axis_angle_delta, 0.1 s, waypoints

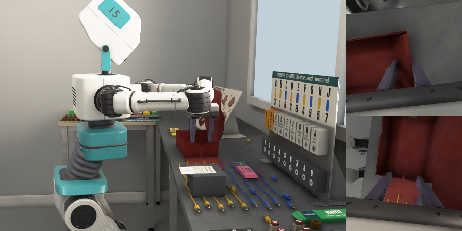R 463 -111 88, 6 20 -98, 98 -20 2, 68. L 513 106 34, 1 1 -100, 22 98 1, 36. Base. Camera -187 -1462 444, 35 92 -16, 94 -35 1

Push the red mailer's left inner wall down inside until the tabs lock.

right position: 0.1 -0.2 -1.9; rotation: -0.32 0.95 -0.03 1.4; gripper: 7.1
left position: 0.2 -0.2 -1.1; rotation: 1.00 -0.04 0.00 0.7; gripper: 2.5
base: 0.0 0.0 0.0
